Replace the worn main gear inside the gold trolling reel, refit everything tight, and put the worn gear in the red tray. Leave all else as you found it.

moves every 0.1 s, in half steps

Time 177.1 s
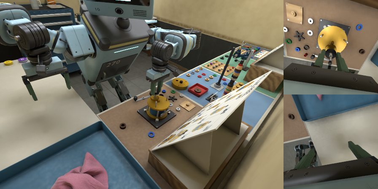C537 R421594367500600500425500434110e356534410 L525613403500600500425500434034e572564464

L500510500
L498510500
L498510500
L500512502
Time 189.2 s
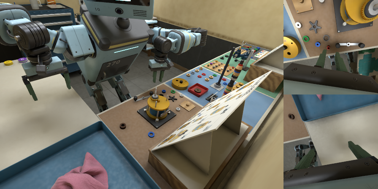C537 R421594367500600500425500434110e356534410 L531623441500600499404500472028e591569489

L505584524502516500500e509546514
L501560510502508500500e506530506
L500536502500504500500e502518502
hold
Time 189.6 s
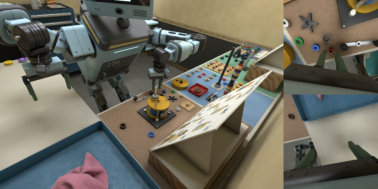C537 R421594367500600500425500434110e356534410 L531637445500600500402500480028e593577491

L500502500
hold
hold
L500512500
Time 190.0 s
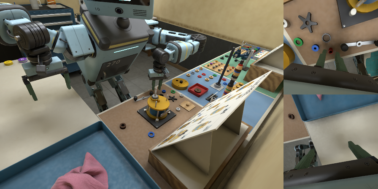C537 R421595367500600500425500434110e356533410 L532638445500600500402500480028e592577491

L500524500
L500524500
L500518500
L500512500
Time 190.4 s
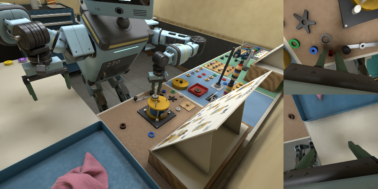C537 R421594367500600500425500434110e356533410 L531642445500600500402500480028e592580491

hold
hold
L500500500500500500479
hold
hold
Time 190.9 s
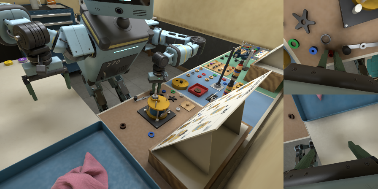C537 R421594367500600500425500434110e356533410 L531643445500600500402500480015e592581491

hold
L500496500
L500482500
L500466496500498500500
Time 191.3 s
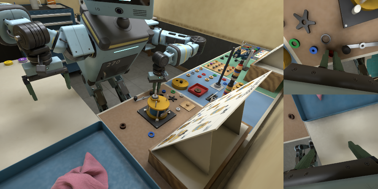C537 R421594367500600500425500434110e356533410 L531641445500600500402500480014e592580491

L497454484500494500500
L494444468500488500500
L492436452500482500500
L491430437500476500500e476456457
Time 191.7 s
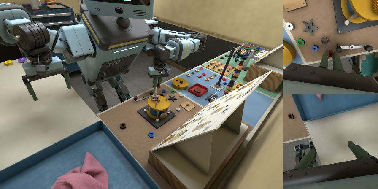C537 R421594367500600500425500434110e356533410 L530629438500600500404500471014e590573486

L489430431500472500500e472454455
L488430429500470500500e468458454
Re502496498 L488430427500470500500e464458454
L490434425498470500500e460458456
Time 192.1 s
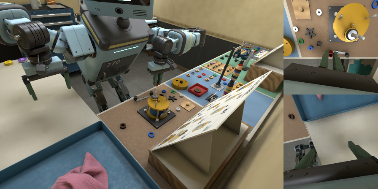C537 R421594367500600500425500434110e356533410 L528613422500600500413500451014e583563476

L490440425498472500500
L488442427500476500500
L489458437500482500500
L492476452498488500500
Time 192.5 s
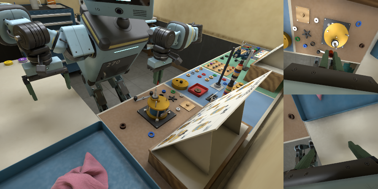C537 R421595367500600500425500434110e356533410 L526601407500600501424500436014e573557466

L497498472
L500514490
L500516498500500500500
L500506500
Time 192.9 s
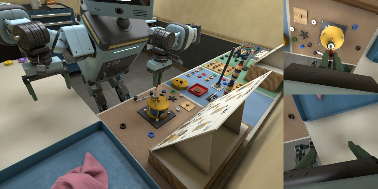C537 R421594367500600500425500434110e356533410 L525602403500600500425500434014e571557464

hold
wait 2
L500500502
L498502502
L498506500
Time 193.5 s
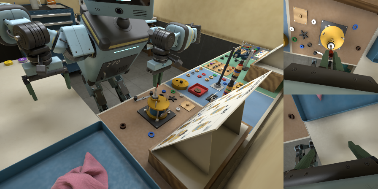C537 R421594367500600500425500434110e356533410 L525603403500600500425500434014e571557464

L500510500
L500512500
L500512500
L500510500
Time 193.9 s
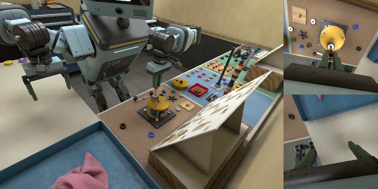C537 R421594367500600500425500434110e356533410 L525605403500600500425500434014e571559464

L500510500
L500512500
L500512500
L500510500
